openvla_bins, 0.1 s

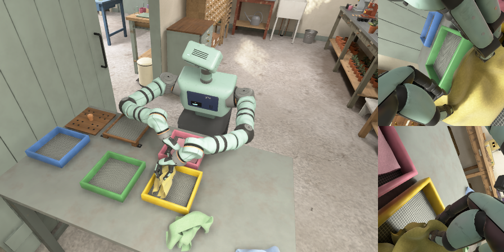R -75 155 978, -21 91 35, 94 29 -19, 0, tips 13 34 104, 18 46 105, 3 46 105. L -106 211 906, -21 91 35, 94 29 -19, 0, tips 13 -33 103, 17 -45 105, 3 -46 105. Base. Camera 858, 4 -77 -63

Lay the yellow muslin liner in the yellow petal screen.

133 132 130 129 127 129 0 128 128 128 128 128 128 128 128 128 132 132 130 128 128 130 0 128 128 128 128 128 128 128 128 128 128 128 128
